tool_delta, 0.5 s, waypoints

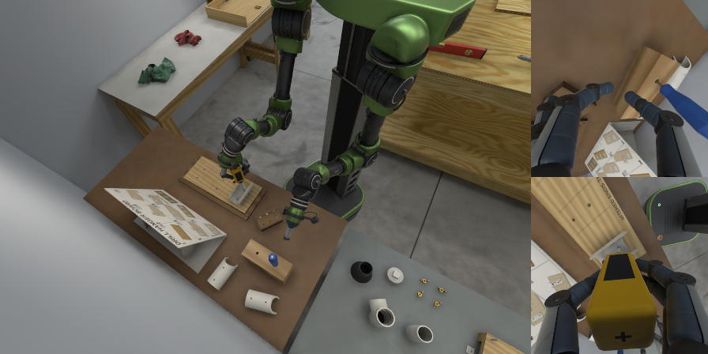R -217 880 542, 2 100 1, 89 -2 46, 35, tips 0 -25 144, 12 27 146, -12 27 146. L -26 937 302, -30 91 -29, -22 -36 -91, 51, tips 0 16 146, 12 -16 147, -12 -89 139. Base. Camera 1907, -10 86 51, 99 11 0

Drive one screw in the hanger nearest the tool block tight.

R500501509499500500485t500531487i500471488m500470488 L500500500500500500501t500501500i500500500m500500500 B500500500
